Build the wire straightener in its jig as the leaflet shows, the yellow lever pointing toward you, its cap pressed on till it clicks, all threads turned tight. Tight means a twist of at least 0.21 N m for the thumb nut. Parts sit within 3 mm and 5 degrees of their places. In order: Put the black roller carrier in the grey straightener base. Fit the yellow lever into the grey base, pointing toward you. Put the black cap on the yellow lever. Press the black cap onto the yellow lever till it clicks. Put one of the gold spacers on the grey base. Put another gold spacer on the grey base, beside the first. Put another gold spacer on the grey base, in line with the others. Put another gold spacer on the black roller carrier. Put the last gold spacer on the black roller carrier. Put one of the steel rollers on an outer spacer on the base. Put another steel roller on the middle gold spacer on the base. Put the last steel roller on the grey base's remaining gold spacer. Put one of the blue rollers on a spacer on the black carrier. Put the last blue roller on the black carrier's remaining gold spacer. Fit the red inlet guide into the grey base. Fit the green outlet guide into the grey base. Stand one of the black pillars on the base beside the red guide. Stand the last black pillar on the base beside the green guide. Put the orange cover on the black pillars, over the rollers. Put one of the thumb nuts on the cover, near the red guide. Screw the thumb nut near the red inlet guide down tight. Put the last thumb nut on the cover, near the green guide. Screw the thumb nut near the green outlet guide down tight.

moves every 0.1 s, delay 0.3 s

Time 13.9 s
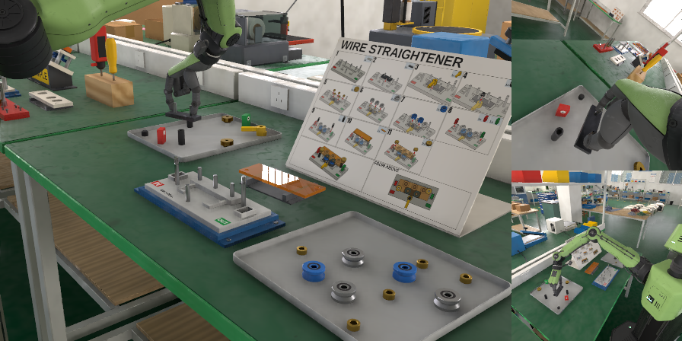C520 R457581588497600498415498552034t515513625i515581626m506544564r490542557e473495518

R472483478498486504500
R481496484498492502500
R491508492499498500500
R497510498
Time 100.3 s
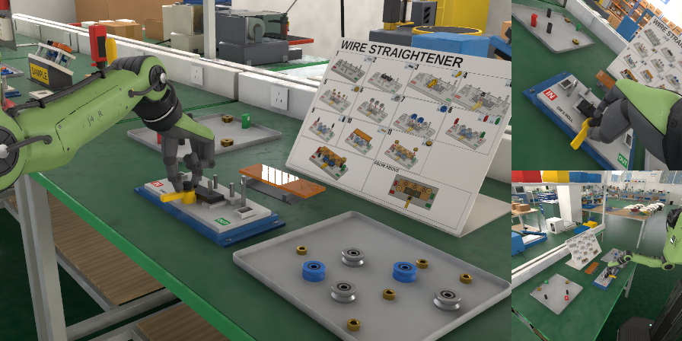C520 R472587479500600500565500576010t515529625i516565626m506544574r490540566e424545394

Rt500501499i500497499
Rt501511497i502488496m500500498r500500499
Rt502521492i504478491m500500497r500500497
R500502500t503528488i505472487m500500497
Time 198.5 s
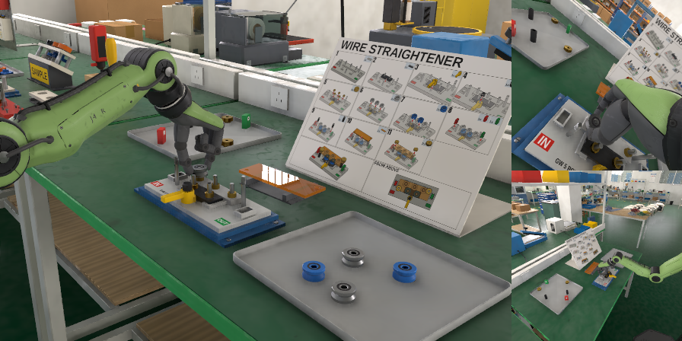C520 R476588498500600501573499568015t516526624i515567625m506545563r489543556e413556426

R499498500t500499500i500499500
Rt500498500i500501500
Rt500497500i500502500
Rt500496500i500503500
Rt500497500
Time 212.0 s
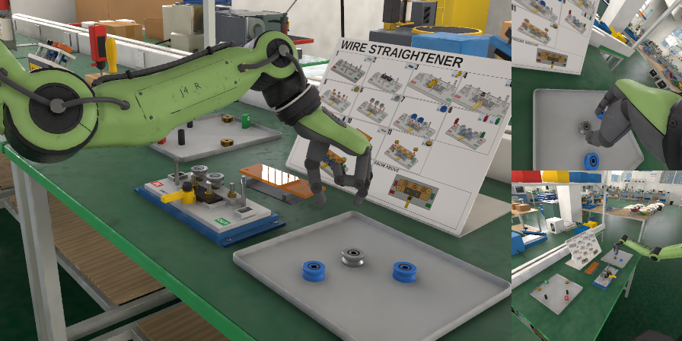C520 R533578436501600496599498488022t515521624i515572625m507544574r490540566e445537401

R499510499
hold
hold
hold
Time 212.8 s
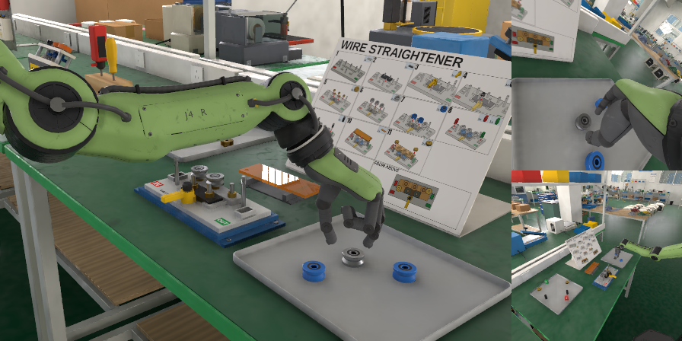C520 R535590431500600500598500481022t515521624i515572625m507544574r490540566e445538400

R501510501
hold
hold
Rt500504500i500496500
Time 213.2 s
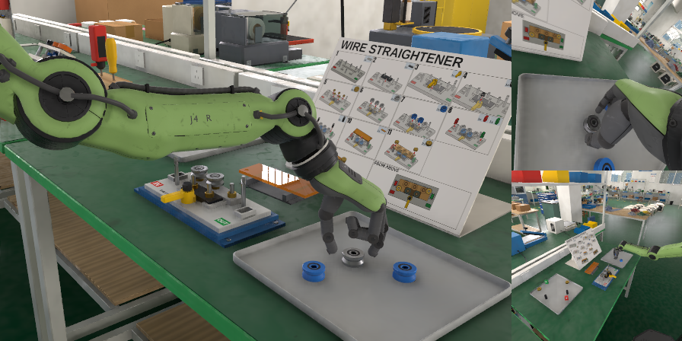C520 R536595434500600500599500487027t515518624i515576625m507544574r490540566e446535405

Rt500505500i500495500
Ri500495500
Rt500504500i500495500
Ri500495500
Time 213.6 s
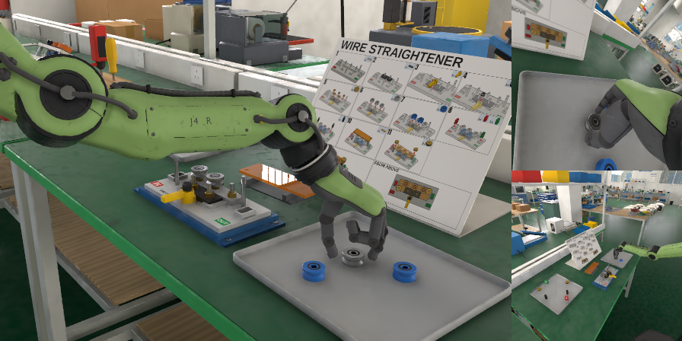C520 R537597434500600500599500489027t515518624i515576625m507544574r490540566e446535405

Rt500503500i500495500
Rt500503500i500495500
Rt500501500i500497499
Rt500508499i501491498m500500498r500501498
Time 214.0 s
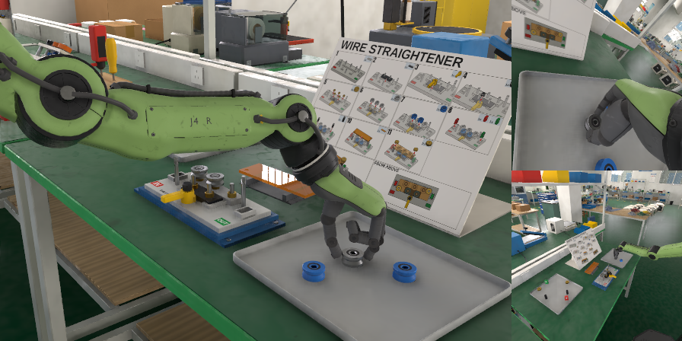C520 R537597434500600500599500489018t515524624i515569626m507544574r490540566e446535405

Rt501514497i502485496m500500497r501500497
Rt502517495i503484495m500500497
Rt502518495i503483495m500500497r500500497
Rm500500497r500500497
Rm500500497r500500497
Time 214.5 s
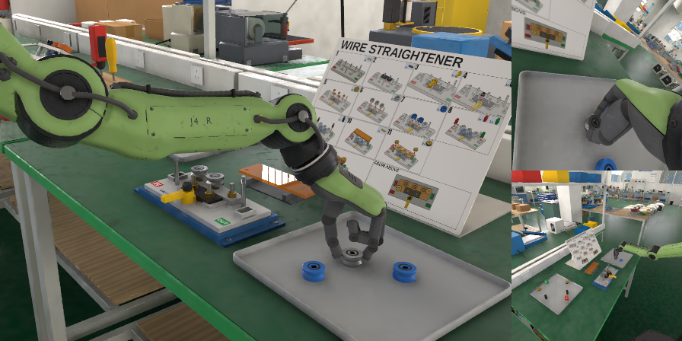C520 R537597434500600500599500489016t515525624i515566625m507544572r490540564e446535405

Rm500500497r500500497
R500498500
R500486501499500500500m500500497r500501497
R500471502498500499500
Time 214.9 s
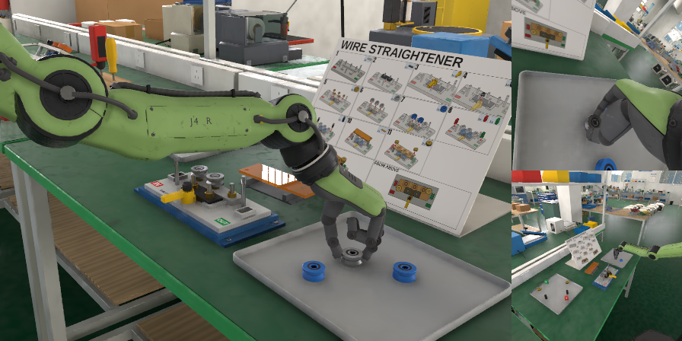C520 R537597434500600500599500489015t516525624i516566625m507544569r490540560e446535405

R499457507497497498500m500500497
R497451513496495498500m500501498r500501499
R489455523497493499500
R478466530498491500500
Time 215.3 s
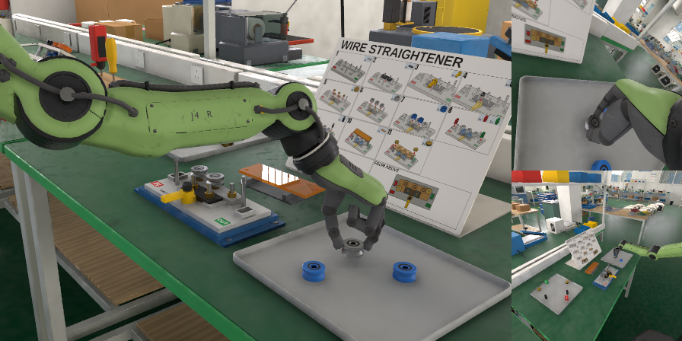C520 R537591434500600498599499489015t516525624i516566625m507544565r490541557e446535404

R467481535499490500500r500501499
R461493536500489501500
R456500536501489501500
R456500536502488501500
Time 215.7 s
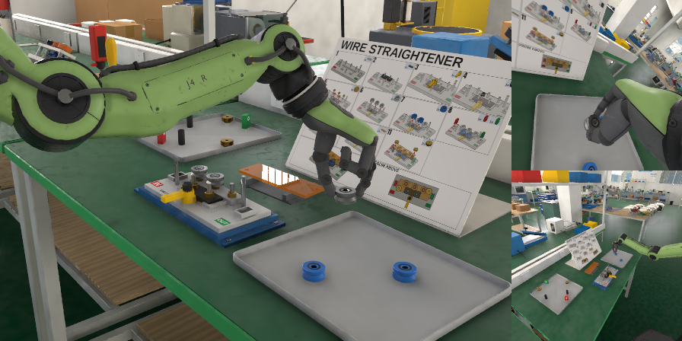C520 R532574443503600495600497499015t516525624i516566625m507545563r490542556e445536404

R455500536502487502500
R456500536502487502500
R456501536502487502500
R458502536502486502500
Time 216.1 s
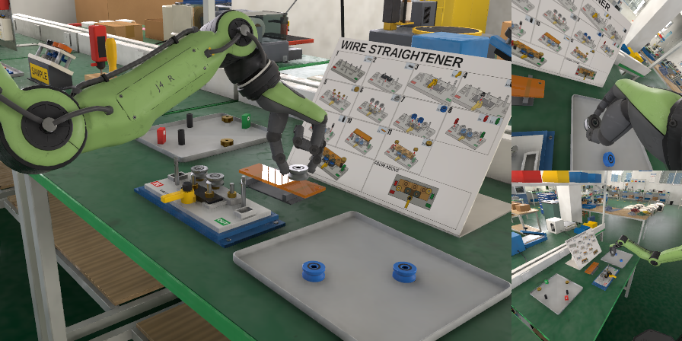C520 R518572455503600496599497513015t516525624i516566625m507545563r490543555e438544406

R466512531501488502500
R475521524501490502500
R486524513500493501500
R495520505500496500500
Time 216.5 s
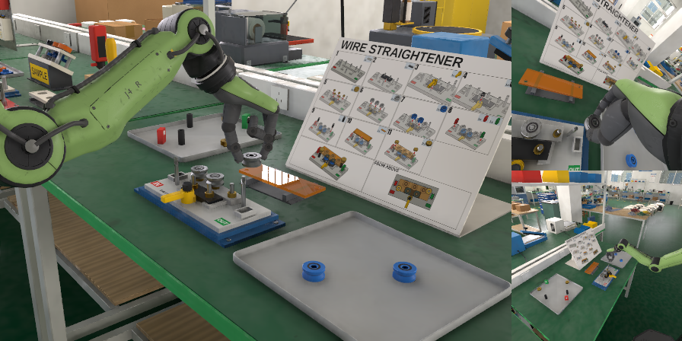C520 R498572472501600499594499534015t516525624i516566625m507545563r490543555e429551412

R499512501
hold
hold
hold
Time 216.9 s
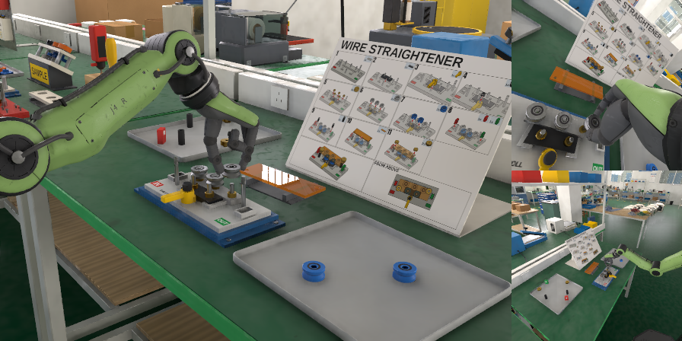C520 R492581479500600500590500544015t516525624i516566625m507545563r490543555e423554415

R500500501
R500501501
R500502501499499500500
R500503500
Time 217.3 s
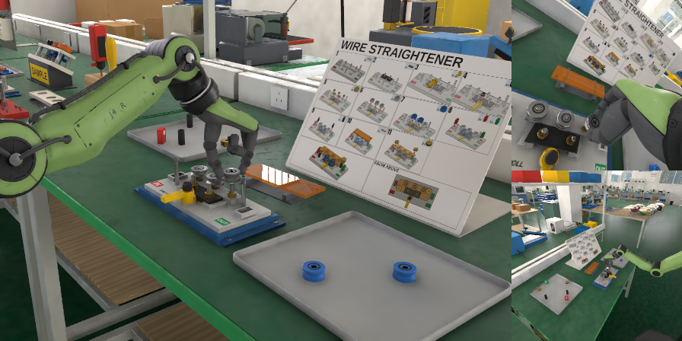C520 R491582479500600500590500544015t516525624i516566625m507545563r490543555e423554414

R500504500
R500505500
R500505500
R499505500500500500500
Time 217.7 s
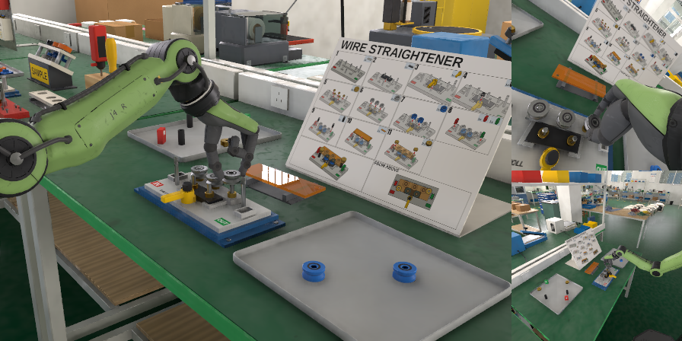C520 R491583479500600499589501545015t516525624i516566625m507545563r490543555e423554415

R499505500
R499505500
R500504500
R500504500
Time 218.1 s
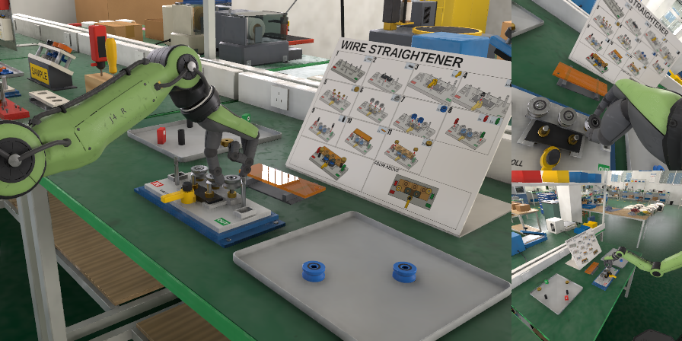C520 R492585479500600499589501545015t516525624i516566625m507545563r490543555e422554414

R499503500
R499502500
hold
hold
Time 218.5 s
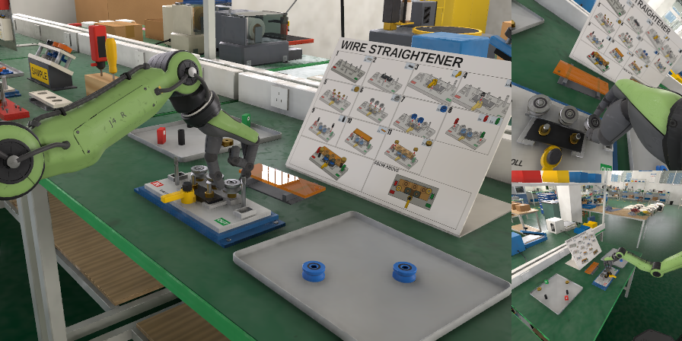C520 R492587479500600499589501545015t516525624i516566625m507545563r490543555e422555414

hold
Rt501509498i501491498
R500498500t500499500i500499500
Rt500498500i500501500
Rt500497500i500502500
Rt500497500i500503500
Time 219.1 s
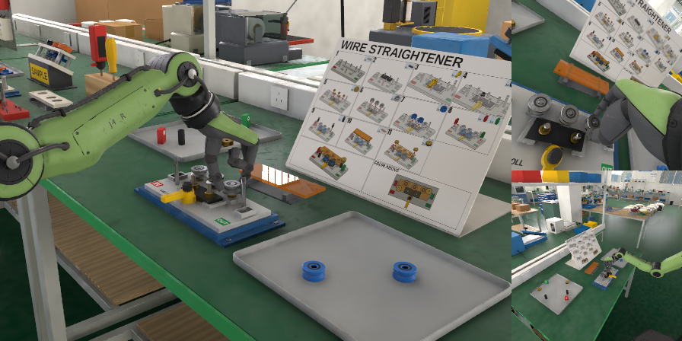C520 R492588479500600500589501545015t516525624i516567625m507545563r490543555e422555414

hold
Rt500499500i500503500m500499502r500499502
R500492500500501500500m500499505r500499505
R500480498501503500500m500498507r500499505
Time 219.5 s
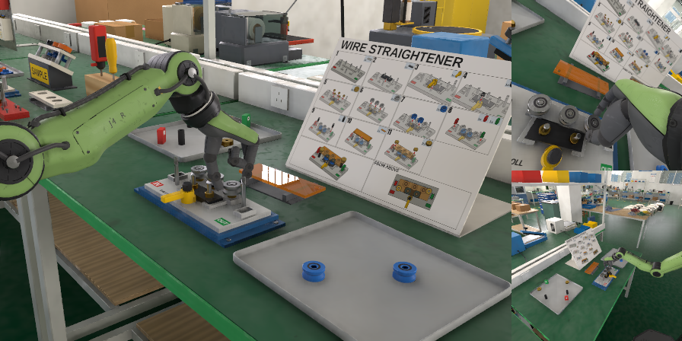C520 R492587479500600499589501545019t515523624i515569626m507545563r490543555e422555414

R506476488501507500500m499499507r500499505
R513483473500512500500m499500505r500499505
R519494463499515500500m500501503r500499505
R521501459500517500500m500500502
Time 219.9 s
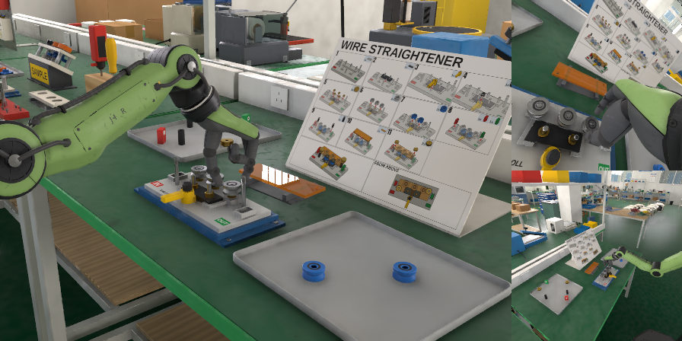C520 R492584479500600500590500544022t515521624i515572626m507544568r490542560e423554414

R520504460500517500500
R520505460499517500500m500500501
R520504461499517500500
R520504460499517499500
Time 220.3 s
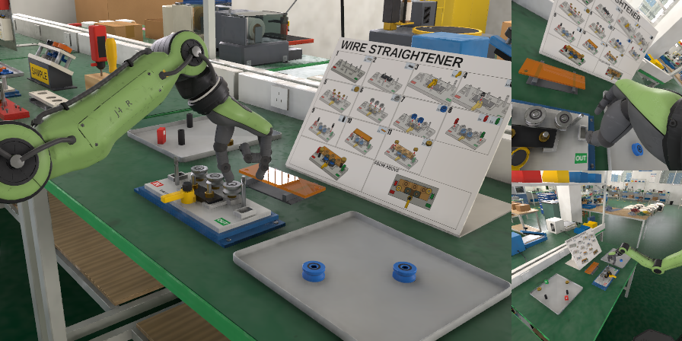C520 R498580465500600500597500525022t515521624i515573626m506544573r490540565e427553406

R520505460499517499500
R520504461499516499500
R519504462499516499500
R519504461499517499500
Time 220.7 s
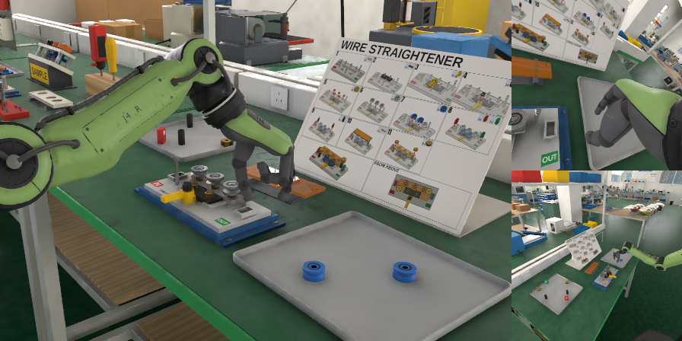C520 R505581451500600500600500503022t515521624i515573626m506543574r490540566e431551396

R518506462499516499500
R516509466499514500500
R511512475500511500500
R506514487501507500500
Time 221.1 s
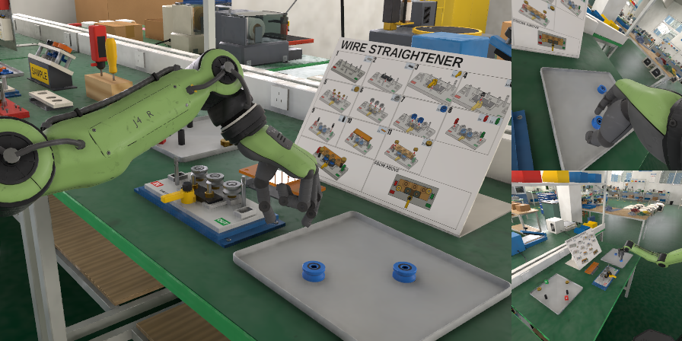C520 R514584433501600499597499476022t515521624i515573626m506543574r490540566e435548389

R501512496501503501500
hold
R500500500
hold
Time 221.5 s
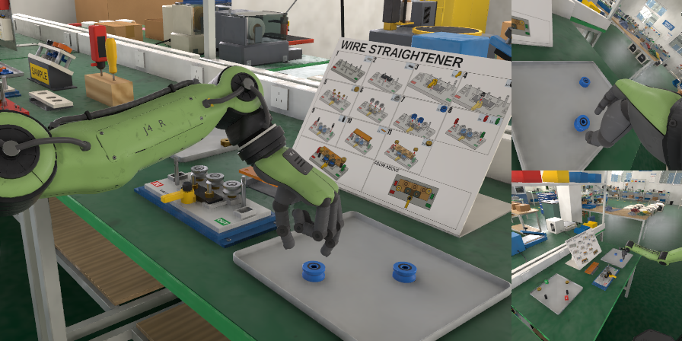C520 R519589422500600499592499461022t515521624i515573626m506543574r490540566e437546386

Rt500499501i500501500
R502503502500498500500t500496501i500503500
R507509506500494499500t500496500
R508514507500493499500
R505517504500494500500
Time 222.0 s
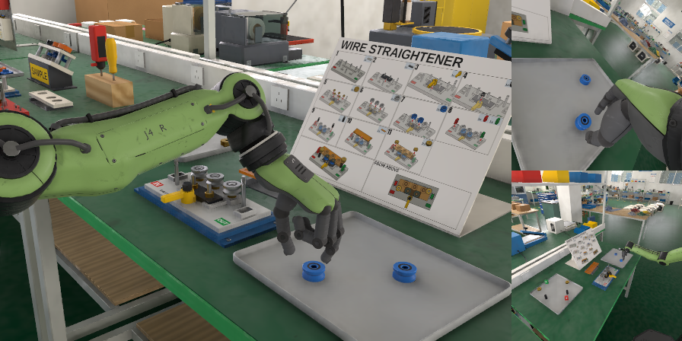C520 R519590422500600500592500460022t515521624i515573626m506543574r490540566e437546386

R501514502
hold
hold
hold
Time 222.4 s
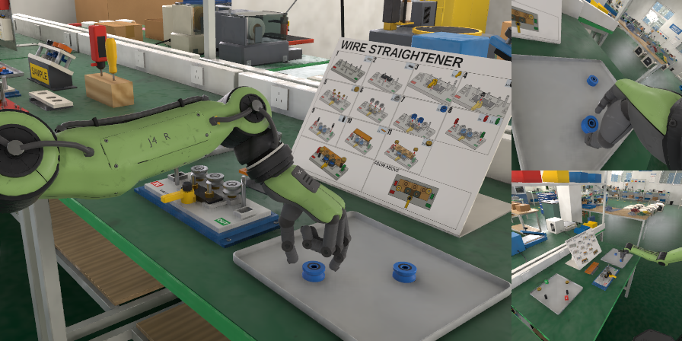C520 R521595424500600500595500468027t515517624i515576626m506543574r490540566e437546388

Rt500502500i500498500
Rt500506500i500494500
hold
R500500500t500505500i500494500
Rt500504500i500494500
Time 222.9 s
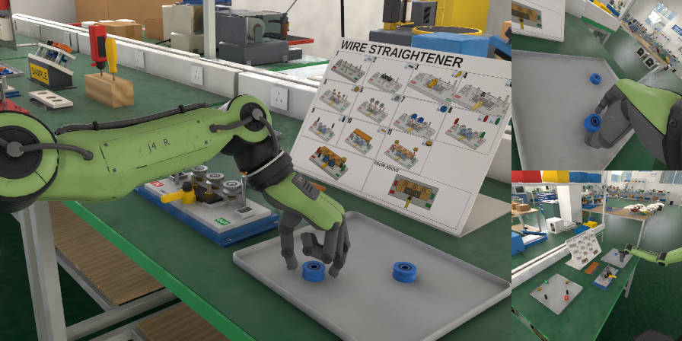C520 R521597424500600500595500469026t515518624i515575626m506543574r490540566e436547389

Rt500504500i500494500
Rt500501500i500497499
Rt500507498i501492497m500500499r500500499
Rt501514497i502486496m500500497r500500497
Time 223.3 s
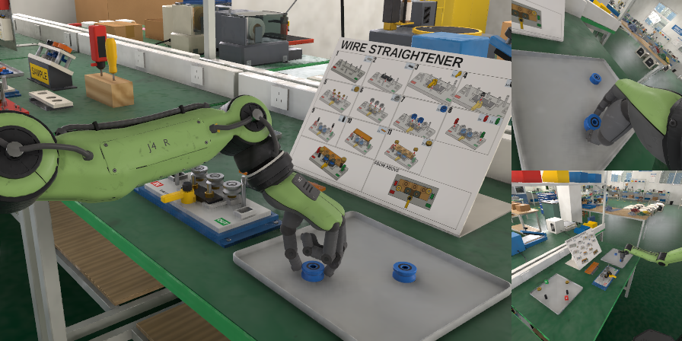C520 R521597424500600500595500469018t515523624i515568626m506543574r490540566e436547389

Rt501518495i502484495
Rm500500497r500500497
Ri502484495m500500497r500500497
Rt502517496m500500497
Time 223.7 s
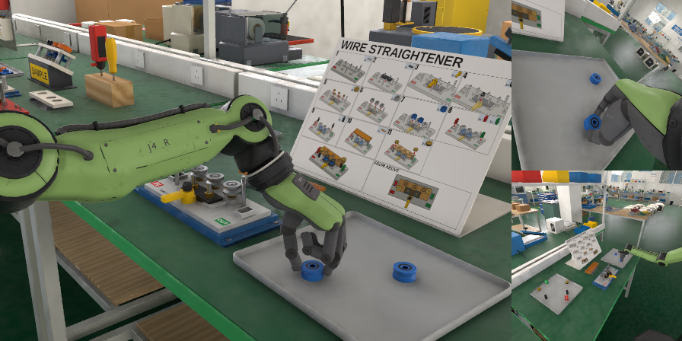C520 R521597424500600500595500469016t515524624i516566625m506544572r490540564e436547389

Rm500500497r500500497
hold
Rm500500497r500501497
R500491500499499499500
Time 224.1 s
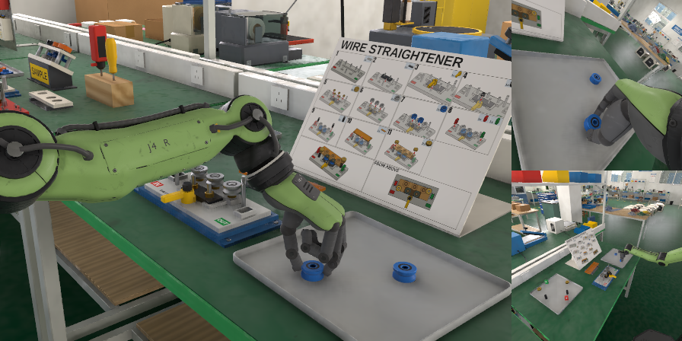C520 R521597424500600500595500469015t515525624i515566625m507544569r490540560e436547389

R500477501497498499500m500500497
R499462507496495498500r500501499
R496454517496491497500
R488458528497488498500m500501499r499501499
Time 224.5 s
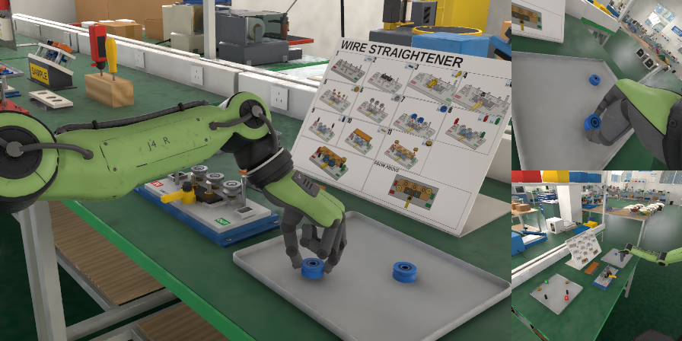C520 R521596424500600500595500469015t515525624i515566625m507544566r490541557e436547388

R478470536498485500500
R470484541500484501500
R465494542501483502500
R463499542501483502500
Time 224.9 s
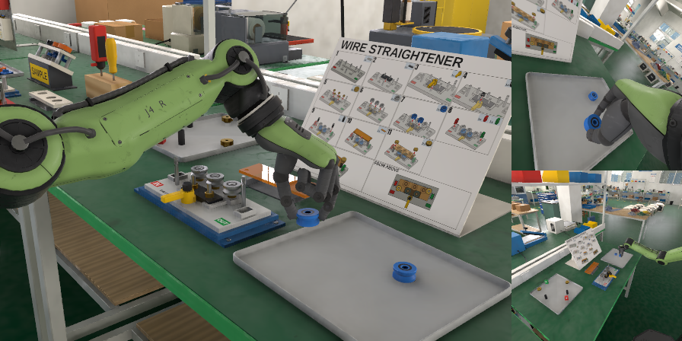C520 R519579430504600495598495481015t515525624i515566625m507544564r490542556e438545389

R464500542501482502500
R465500542501482502500
R465500542501482502500
R466500542502482502500
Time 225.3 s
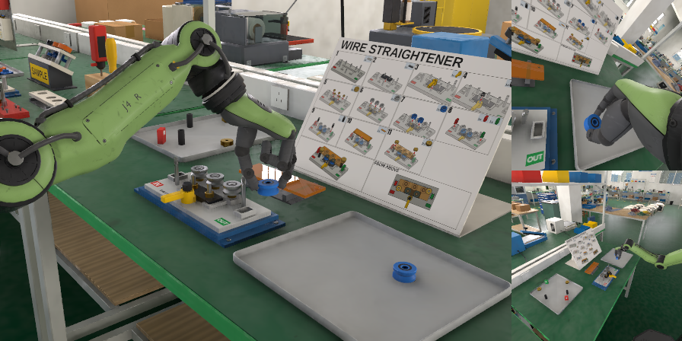C520 R504575449503600496600497508015t515525624i515566625m507545563r489543556e433550395

R466500542502482502500
R466500542501482502500
R467500543501482502500
R469504541502483501500
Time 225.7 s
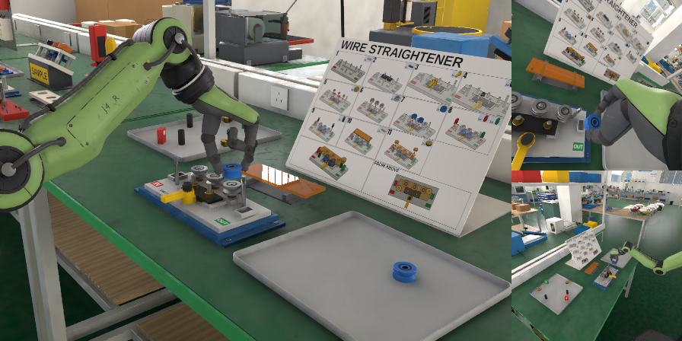C520 R491575467501600498594499534015t515525624i515566625m507545563r489543556e425555404

R473509536502485501500
R480515525501489500500
R490517513500493500500
R496515504499497500500
